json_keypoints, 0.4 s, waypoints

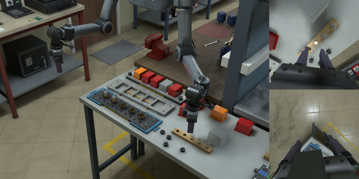R 540 -245 208, 0 0 -100, -63 -78 0, 94. L 349 561 89, 0 0 -100, 84 55 -1, 39. Base. Camera 1418 1213 1154, -59 -58 -56, -69 72 -1
{"right": {"points": [540.1, -245.1, 327.6, 575.8, -200.9, 207.5, 504.5, -289.8, 207.7]}, "left": {"points": [349.1, 561.4, 208.6, 373.2, 577.3, 88.5, 324.0, 544.9, 88.8]}, "base": [0.0, 0.0, 0.000]}

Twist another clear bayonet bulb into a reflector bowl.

{"right": {"points": [540.1, -245.4, 327.6, 575.8, -201.3, 207.5, 504.4, -290.2, 207.7]}, "left": {"points": [347.2, 575.4, 198.8, 371.2, 592.1, 78.7, 322.3, 559.2, 78.8]}}
